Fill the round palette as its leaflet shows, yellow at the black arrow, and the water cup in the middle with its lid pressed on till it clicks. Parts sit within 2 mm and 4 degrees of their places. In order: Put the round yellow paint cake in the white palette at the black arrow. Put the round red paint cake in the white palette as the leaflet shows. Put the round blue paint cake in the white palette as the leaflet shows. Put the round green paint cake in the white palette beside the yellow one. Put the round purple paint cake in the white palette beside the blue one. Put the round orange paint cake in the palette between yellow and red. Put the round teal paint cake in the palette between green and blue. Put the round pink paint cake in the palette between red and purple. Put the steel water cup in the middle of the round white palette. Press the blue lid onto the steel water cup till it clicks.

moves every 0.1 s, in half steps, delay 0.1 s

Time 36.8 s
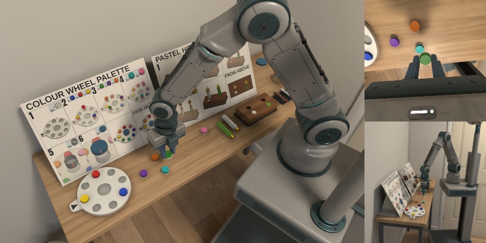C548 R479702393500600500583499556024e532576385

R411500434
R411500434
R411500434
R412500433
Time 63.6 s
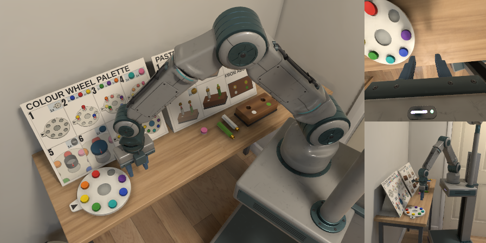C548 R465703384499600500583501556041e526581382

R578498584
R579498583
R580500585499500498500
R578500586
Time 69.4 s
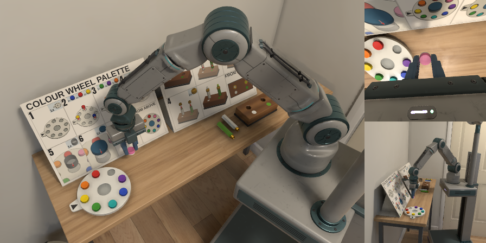C548 R447703397501600500583499555024e516591388

R423530453
R446538466
R471536482
R486530493
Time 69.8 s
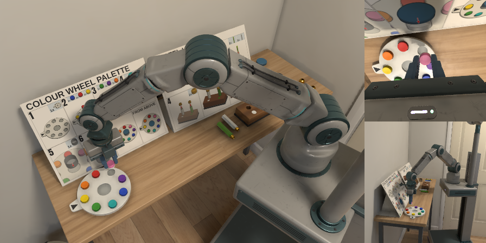C548 R435710389501600500583499555024e508603384

R496522500
R500516500
R501506502
hold
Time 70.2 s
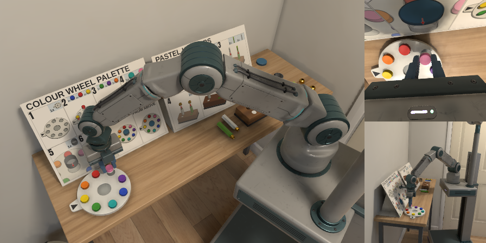C548 R434714389500600500583500555024e507606384

hold
hold
R501510502
R503518501
R503522501
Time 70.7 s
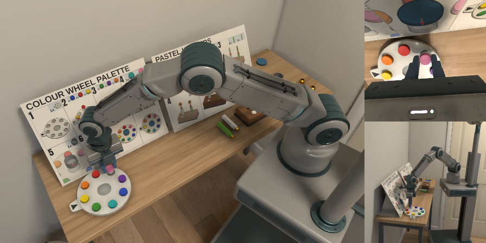C548 R434715389500600500583500555024e506607384

R500520500
R500516500
R500510500
hold
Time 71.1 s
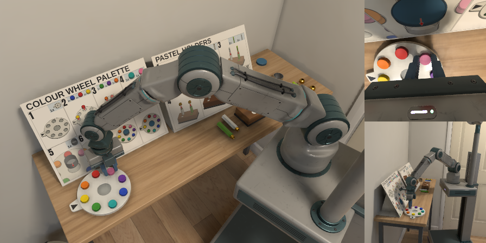C548 R434718389500600500583500556024e505608384

hold
R500504500500500500515
R500504500500500500511
hold
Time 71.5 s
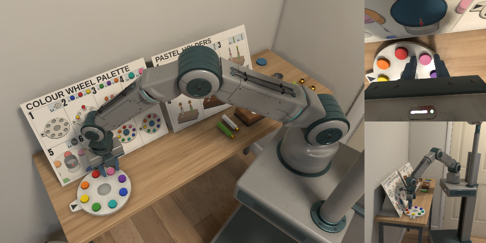C548 R434719389500600500583500556036e505608384

hold
R501486502
R501466502
R514442512500500500504
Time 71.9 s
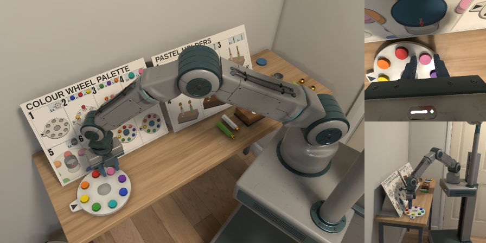C548 R434716389500600500583500555035e506607384

R536428528
R559434546500500500504e550424515
R580456559e551426522
R590480568e550436531
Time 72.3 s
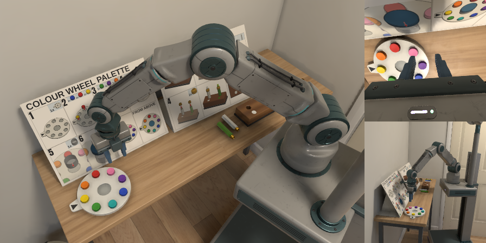C548 R445704397500600500583500556041e515592387

R593492573
R594498573500500500505
R594500571
R594500571499500498503
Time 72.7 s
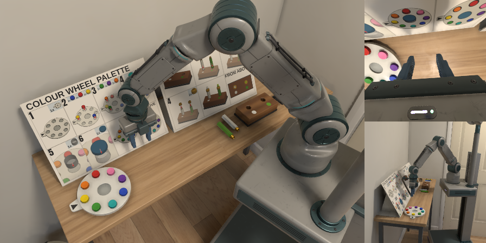C548 R462703410499600500583500556046e523584393

R592500572
R592500572500500500503
R594498571
R594498571502500499503
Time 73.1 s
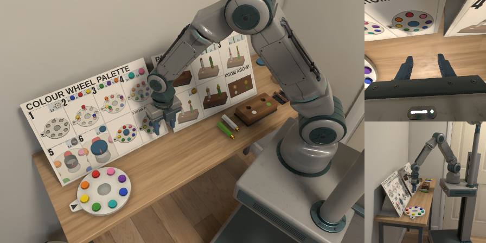C548 R484703427499600500583501556052e534575404

R594500571
R592500572499500498504
R592500572
R592500572500500500503
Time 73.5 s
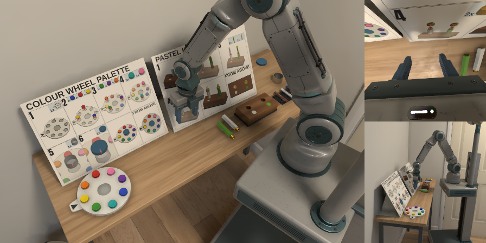C548 R504703442500600500583500556059e544572412

R594500571
R594498571
R592498572
R592500572
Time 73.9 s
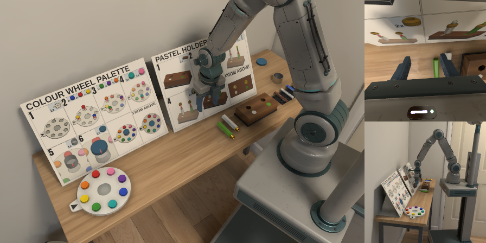C548 R523703456500600500583500556062e553569421

R592500572
R592500572
R592500572
R593500573
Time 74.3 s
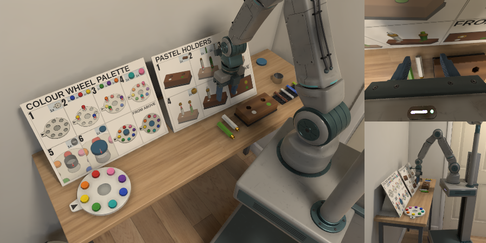C548 R543703471500600500583500556062e563569429

R593500573
R592500572
R594502571
R592500572
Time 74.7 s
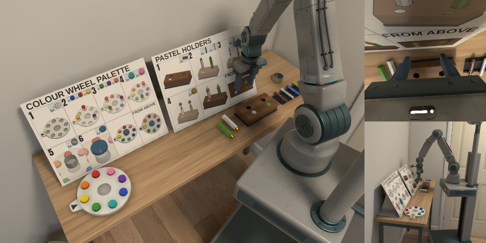C548 R562703486500600500583500556062e572572437

R592500572
R592500572
R592500572
R593500573
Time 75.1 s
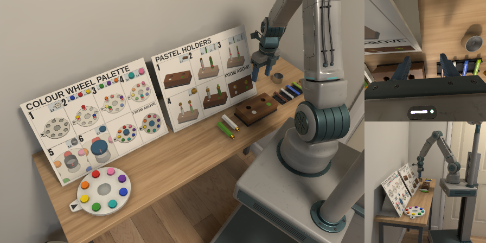C548 R582703500500600500583500556062e582576446

R592502572
R584510564
R568520551
R545526535
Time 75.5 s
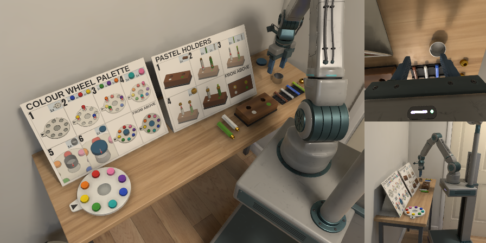C548 R598704512500600499583500556062e589580452

R524528520
R510524509
R502518504
R500510500
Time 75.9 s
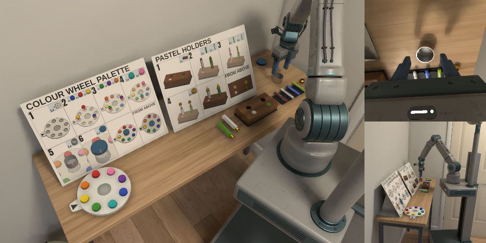C548 R603710516501600500583500556062e593586458

hold
R499500498501500502500
hold
R500500500
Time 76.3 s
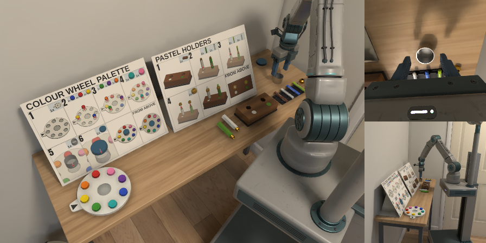C548 R603710516500600500583500556062e593586458

R500508500
R501524497
R503536497
R503538497
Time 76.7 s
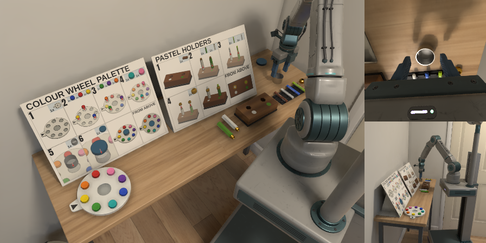C548 R603715516500600500583500556062e594589460

R502530499
R500522500
R500514500
R500510500
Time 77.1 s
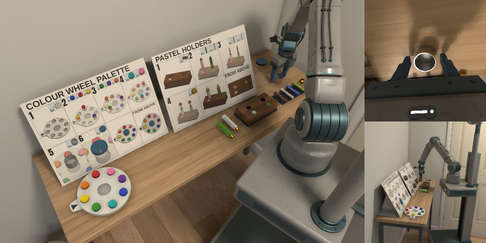C548 R603720516500600500583500556062e594592462

R500508500
R500504500
hold
R500498500500502500460
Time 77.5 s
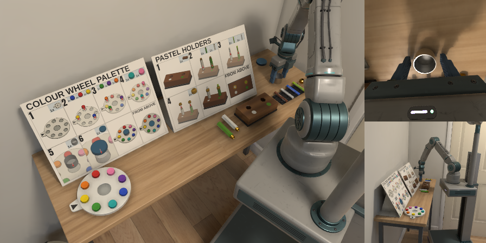C548 R603721516500600500583500556062e594592463

R500498500500502500460
R500500500500500500460
R500500500500500500490
R500498500500500500490
R500488500500500500490
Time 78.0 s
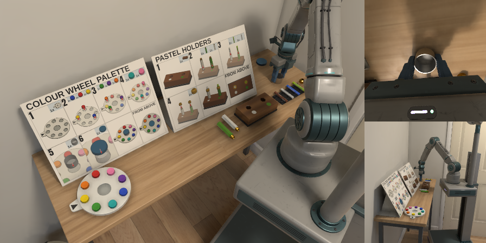C548 R603721516500600500583500555042e594592463

R499474498
R499458498
R500450500
R501456502
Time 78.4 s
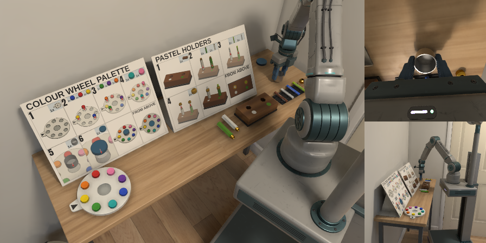C548 R603714515500600500583500555042e594588459

R500466500
R500482500
hold
hold
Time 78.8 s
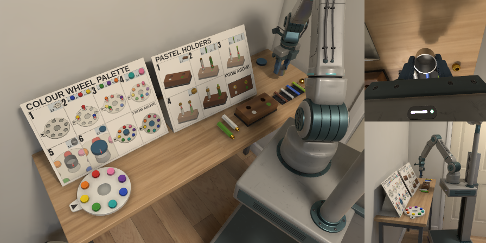C548 R603709515500600500583500555042e594585457

hold
R488478488
R473458472
R448460450
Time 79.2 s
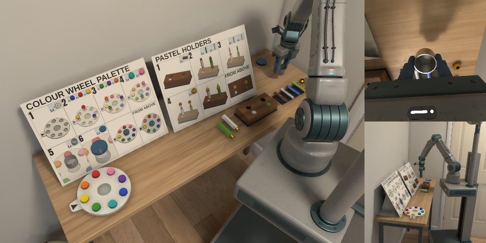C548 R601705513500600500583500555042e592582453

R429480432
R419494424
R417498423
R415500423
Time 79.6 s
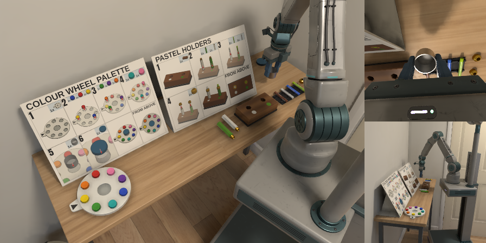C548 R585702499500600501583500555042e584574444

R413500424
R413498424499500498500
R414498426
R414500426
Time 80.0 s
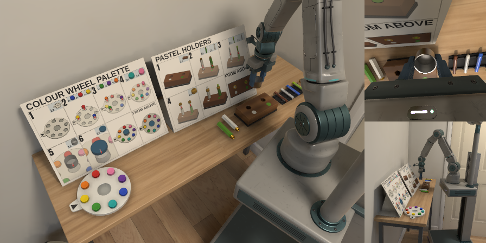C548 R566702483501600501583499555042e574570435

R415500428
R413498429
R412498427
R414500426
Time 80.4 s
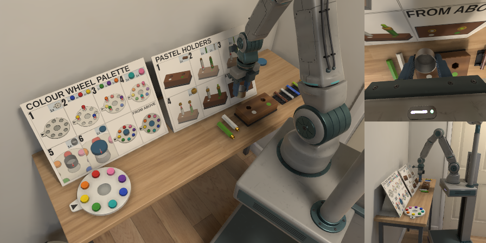C548 R548702468500600501583499555042e566568427

R414500426
R414500426
R412500427
R413500429
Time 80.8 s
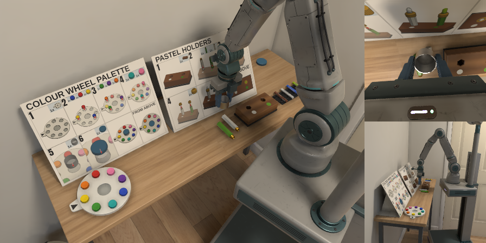C548 R529702453500600501583499555042e557567419

R415500428
R414500426
R412498427
R412500427
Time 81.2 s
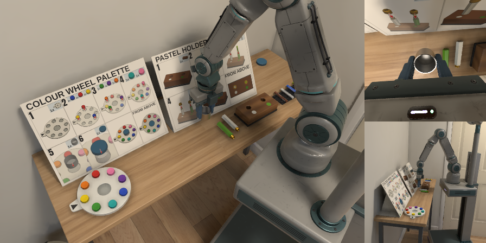C548 R513702440500600501583500555042e550568412

R415500428
R415500428
R414500426
R412500427
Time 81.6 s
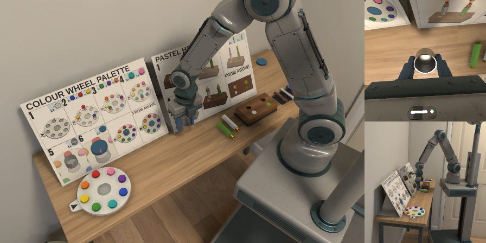C548 R493702423500600500583500555042e539572402

R412500427
R413500429
R413500429
R412500427
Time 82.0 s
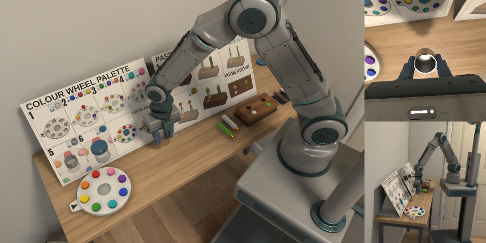C548 R474702408500600500583500555042e530577394

R414500426
R414500426
R413500429
R413500429
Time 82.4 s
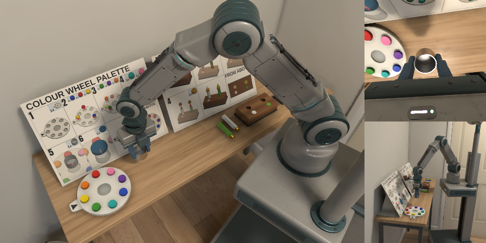C548 R458702395500600500583500555042e524583388

R412502427
R415510428
R419520433
R436530447
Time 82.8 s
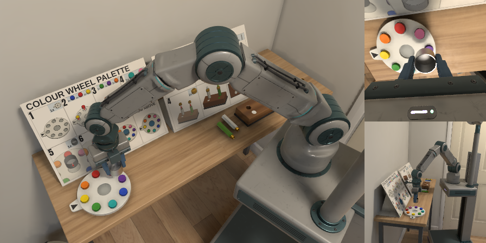C548 R438704378500600501583500555042e512598378

R456538463498498501500
R476536480
R489530494500500500500
R497520499
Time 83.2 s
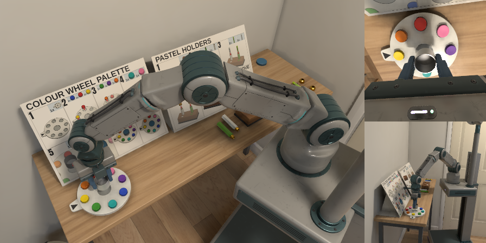C548 R431711373500600500583500556042e506607376

R500514500
hold
hold
hold
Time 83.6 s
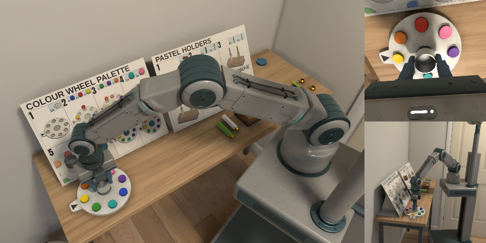C548 R431713373500600500583500555042e506608376

hold
R501508502
R500518500
R500522500
R500518500
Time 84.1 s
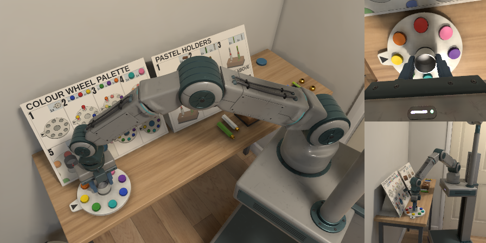C548 R431716373500600500583500555042e505610376

R503514501
R501508502
R500504500
hold
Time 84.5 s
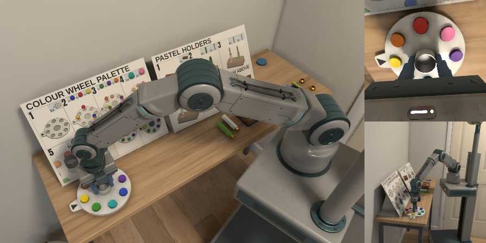C548 R431718373500600500583500555042e505611376

hold
R500502500500500500514
R500502500500500500512
hold
hold
